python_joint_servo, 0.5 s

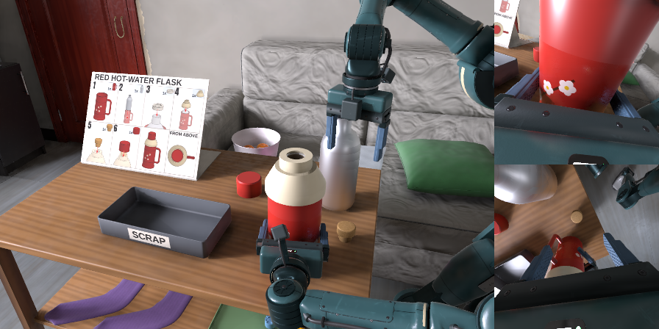R joints 128 28 -117 110 -61 73 17, 398 -95 237, 0 0 -100, -79 62 0, 88. L joints 51 14 -55 47 137 -75 79, 524 -31 90, -18 -98 -6, -98 18 -1, 105. Torso joints 341. Base. Camera 620 603 596, -1 -88 -48, -100 3 -4
right.servo_j([2.229, 0.492, -2.050, 1.919, -1.060, 1.281, 0.304])
right.gripper.move(0.088)
left.servo_j([0.883, 0.238, -0.964, 0.825, 2.386, -1.301, 1.386])
left.gripper.move(0.105)
torso.move(0.341)
base.move(0.000, 0.000, 0.000)

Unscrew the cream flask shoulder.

right.servo_j([2.390, 0.363, -2.153, 1.724, -0.832, 1.307, 1.157])
left.servo_j([0.883, 0.239, -0.964, 0.827, 2.386, -1.300, 1.387])
left.gripper.move(0.095)
